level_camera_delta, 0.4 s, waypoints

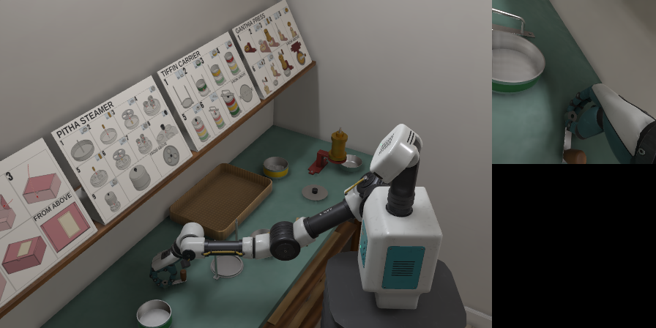R -284 1435 1360, 0 100 0, -100 0 -4, 15, tips 15 31 124, 24 59 125, 6 62 125, -10 40 62, -21 40 56. Base. Camera 1457, 0 57 82, 100 0 0

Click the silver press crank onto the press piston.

R514460510500493500485t502520493i498491497m500490496r500500496l500500497 B500500500
